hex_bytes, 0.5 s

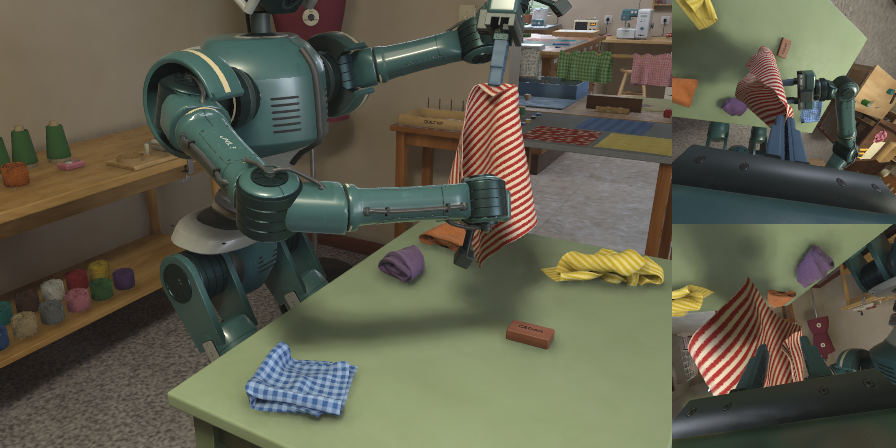R 216 375 1050, 6 40 91, -100 1 6, 44. L 264 158 1091, -18 93 -33, -36 -37 -85, 2. Base. Camera 1362, -1 35 94, 100 2 0

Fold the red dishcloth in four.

7DF808866800800800FFF800800800800800800F66800800800
